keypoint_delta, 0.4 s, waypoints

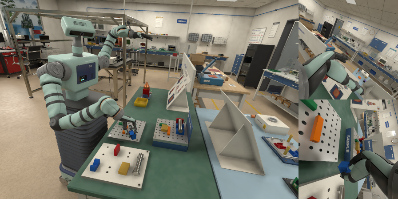R -58 474 601, 27 87 -42, 84 0 54, 9, tips 13 25 104, 13 54 105, 6 38 53. L -16 15 1154, 70 28 -66, -68 0 -73, 81, tips 13 10 103, 18 -89 104, 3 -89 105. Base. Camera 548, 3 41 91, 100 -7 0

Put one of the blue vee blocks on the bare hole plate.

R485500536551501537523501539t501510497i501491497m500500500 L500500500 B500500500
